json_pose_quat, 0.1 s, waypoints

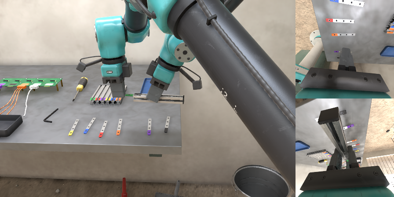R 646 26 120, 30 28 -91, -68 73 0, 20. L 728 101 120, -4 -4 -100, 68 -74 0, 0. Camera 38 476 463, 74 -52 -42, -59 -81 -4
{"right": {"position": [0.646, 0.026, 0.120], "rotation": [0.197, -0.356, 0.910, 0.079], "gripper": 0.020}, "left": {"position": [0.728, 0.101, 0.120], "rotation": [0.012, 0.932, 0.363, -0.024], "gripper": 0.000}}

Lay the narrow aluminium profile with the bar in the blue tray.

{"right": {"position": [0.645, 0.026, 0.120], "rotation": [0.199, -0.355, 0.910, 0.077], "gripper": 0.000}, "left": {"position": [0.713, 0.087, 0.120]}}
